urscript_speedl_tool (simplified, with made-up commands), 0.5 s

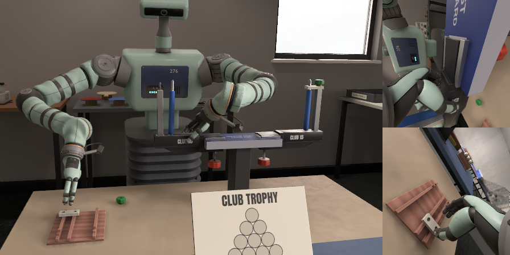R -339 431 977, -17 98 -4, 20 0 -98, 36, tips 13 15 104, 17 64 105, 3 64 105. L -9 278 1085, -65 75 -12, 18 0 -98, 34, tips 12 -13 104, 17 -59 105, 4 -60 105. Base. Camera 498, 0 22 98, 100 -2 0

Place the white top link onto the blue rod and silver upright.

right: speedl(in_tool([0.000, 0.001, 0.015, 0.00, 0.00, 0.00]), a=5)
right: rq_move(139)
right: set_thumb([0.000, 0.000, 0.000])
right: set_index([0.000, 0.000, 0.000])
right: set_middle([0.000, 0.000, 0.000])
left: speedl(in_tool([0.000, 0.000, 0.000, 0.00, 0.00, 0.00]), a=5)
left: rq_move(194)
left: set_thumb([0.003, 0.000, 0.000])
left: set_index([0.001, 0.001, -0.002])
left: set_middle([0.000, 0.000, 0.000])
set_base([0.000, 0.000, 0.000])
